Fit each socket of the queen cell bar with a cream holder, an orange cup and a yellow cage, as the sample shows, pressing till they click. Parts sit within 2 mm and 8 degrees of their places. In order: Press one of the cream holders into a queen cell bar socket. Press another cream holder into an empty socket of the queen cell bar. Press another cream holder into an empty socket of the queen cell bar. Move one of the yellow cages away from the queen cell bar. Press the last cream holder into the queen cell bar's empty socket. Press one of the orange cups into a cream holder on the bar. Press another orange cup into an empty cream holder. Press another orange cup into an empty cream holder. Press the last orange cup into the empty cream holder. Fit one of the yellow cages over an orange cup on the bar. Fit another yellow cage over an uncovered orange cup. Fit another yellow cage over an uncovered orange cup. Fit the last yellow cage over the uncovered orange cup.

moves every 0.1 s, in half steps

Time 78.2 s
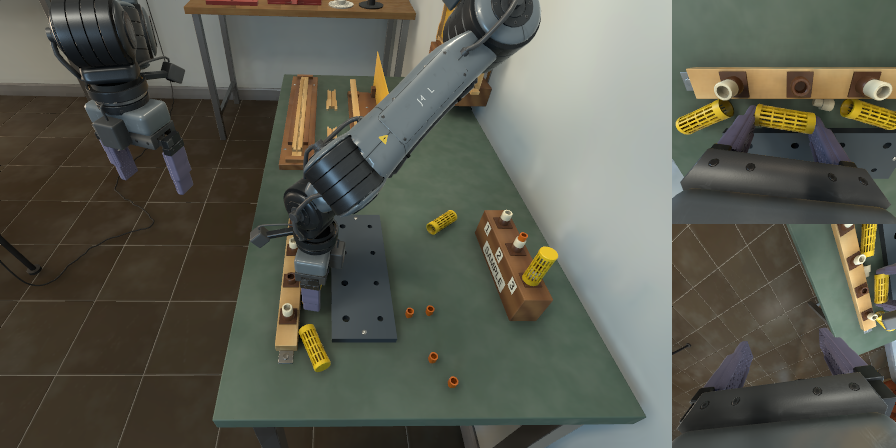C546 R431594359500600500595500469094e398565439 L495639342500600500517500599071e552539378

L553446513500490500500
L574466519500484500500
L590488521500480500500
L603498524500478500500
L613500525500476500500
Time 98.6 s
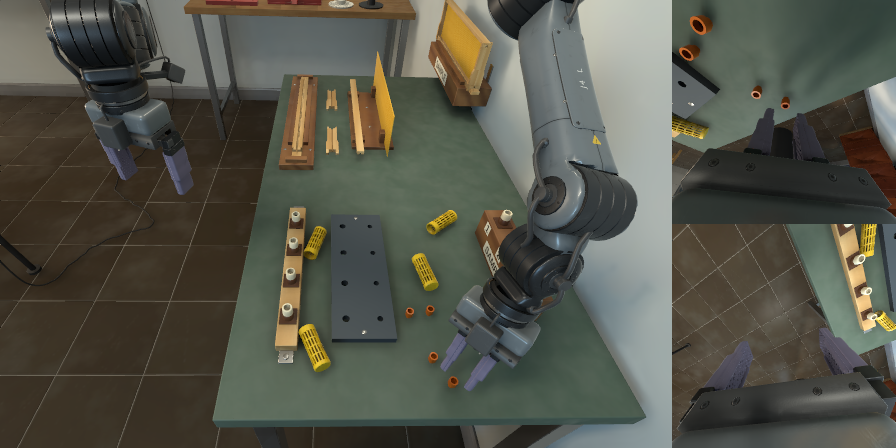C546 R431594359500600500595500469094e398565439 L549636301476594476571500430029e564529380

hold
hold
L498508502
L495518503500498500500
L495528503
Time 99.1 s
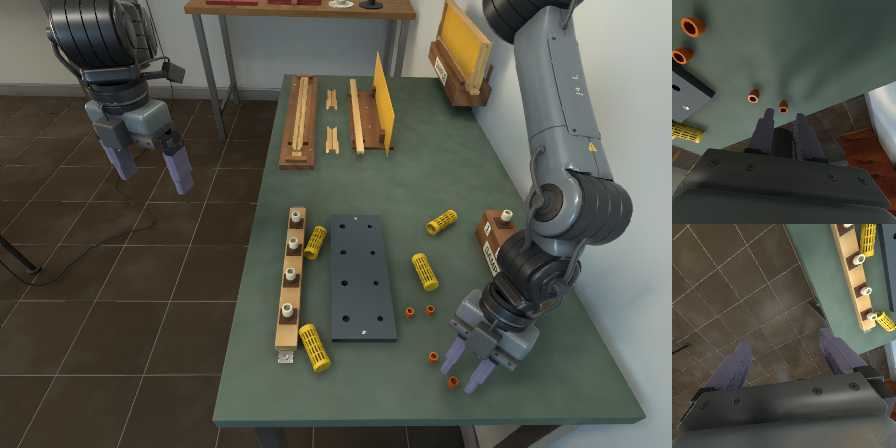C546 R431594359500600500595500469094e398565439 L548638301476594475572500430029e562531380

L500532502500500500471
L500524500
L500514500
hold
L500502500
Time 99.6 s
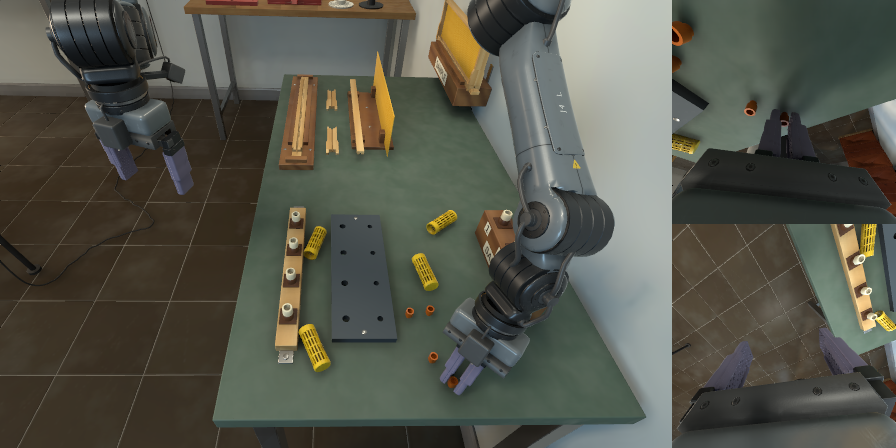C546 R431594359500600500595500469094e398565439 L548643301476594475572500430013e558534378

hold
hold
L500500500
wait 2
L500484500
L496466501500502500500
L485452507500508498500
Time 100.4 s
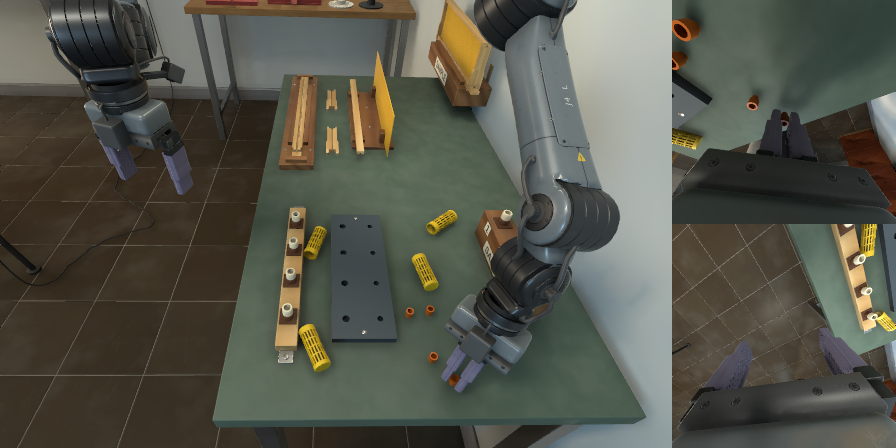C546 R431594359500600500595500469094e398565439 L548640301476594475571500430012e561532380

L463446514500514498500
L441456524500520498500
L421470533502528498500
L404482540502536500500
L391488542502540500500
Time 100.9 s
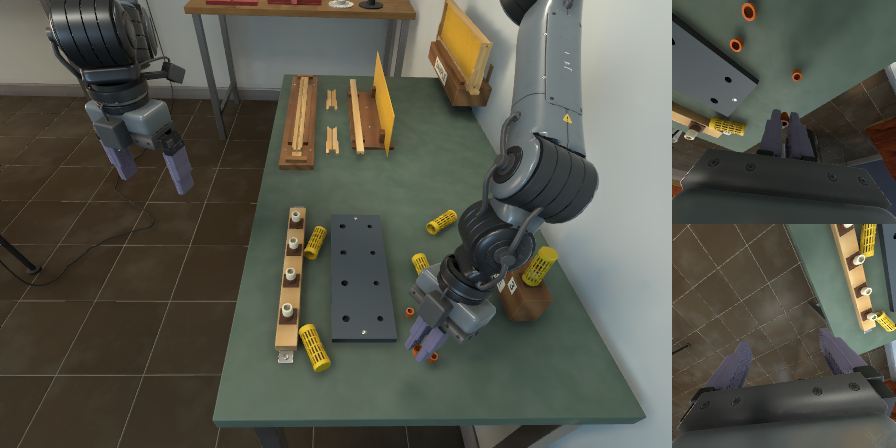C546 R431594359500600500595500469094e398565439 L530629309473595482553499415012e568527383

L387490544502540500500
L387492544502540500500
L389492546500540500500e475512481
L389492546500538502500
L400498540501534504500
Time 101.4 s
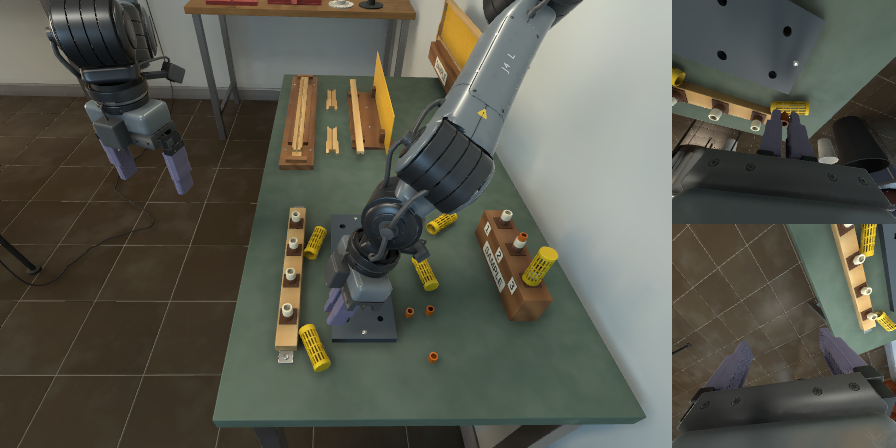C546 R431594359500600500595500469094e398565439 L499627321468595494518499402012e562531379

L413504536502528502500
L434508527500518502500
L457510517500510502500
L478506508
hold
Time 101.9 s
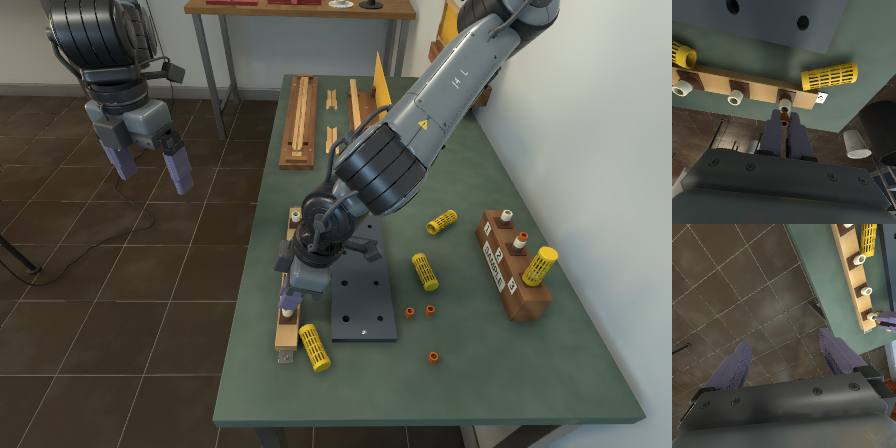C546 R431594359500600500595500469094e398565439 L483629328466594499502500400012e555535377

hold
hold
L500504500
L500508500
L500510500500500498500
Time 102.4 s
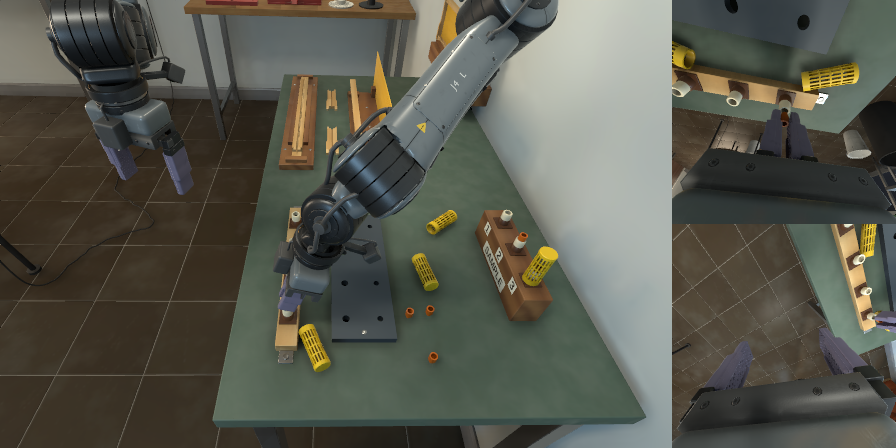C546 R431594359500600500595500469094e398565439 L483630328466594499502500400012e554536377

L500512500
L500514500
L502514500
L502512502
L501512504
